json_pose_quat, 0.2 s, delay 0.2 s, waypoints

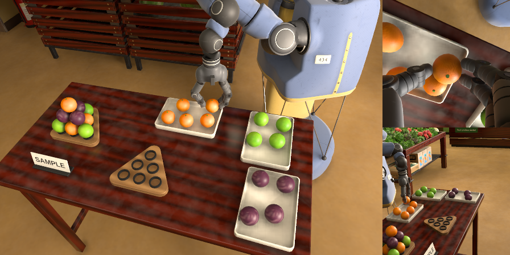R 348 -591 77, 1 0 -100, 10 100 0, 45, tips 0 -34 176, 15 33 178, -15 33 178. Base. Camera 1162 -739 833, -68 5 -73, 13 99 -6
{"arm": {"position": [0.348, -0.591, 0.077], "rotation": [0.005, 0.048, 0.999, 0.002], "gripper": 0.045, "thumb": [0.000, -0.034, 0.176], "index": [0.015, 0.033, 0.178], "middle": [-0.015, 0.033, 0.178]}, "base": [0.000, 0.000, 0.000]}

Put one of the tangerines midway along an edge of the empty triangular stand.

{"arm": {"position": [0.392, -0.638, 0.137], "rotation": [0.005, 0.049, 0.999, 0.002], "gripper": 0.030, "thumb": [0.000, -0.027, 0.174], "index": [0.015, 0.028, 0.177], "middle": [-0.015, 0.028, 0.177]}, "base": [0.000, 0.001, 0.000]}
